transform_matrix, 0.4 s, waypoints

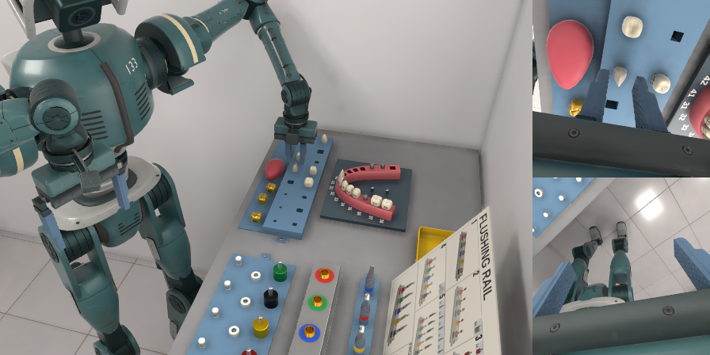R 358 -213 370, 0 0 -100, 0 -100 0, 110. L 238 454 64, 1 0 -100, 90 43 1, 27. Base. Camera 982 -467 923, -54 58 -62, 74 67 -3
right matrix: 1.000 0.000 0.000 0.358 0.000 -1.000 0.001 -0.213 0.000 -0.001 -1.000 0.370; gripper: 0.110
left matrix: -0.429 0.903 0.006 0.238 0.903 0.429 0.002 0.454 -0.001 0.006 -1.000 0.064; gripper: 0.027
base: 0.000 0.000 0.000

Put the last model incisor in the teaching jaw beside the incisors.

right matrix: 1.000 0.000 0.000 0.358 0.000 -1.000 0.000 -0.213 0.000 0.000 -1.000 0.370
left matrix: -0.429 0.903 0.006 0.237 0.903 0.429 0.002 0.454 -0.001 0.007 -1.000 0.039
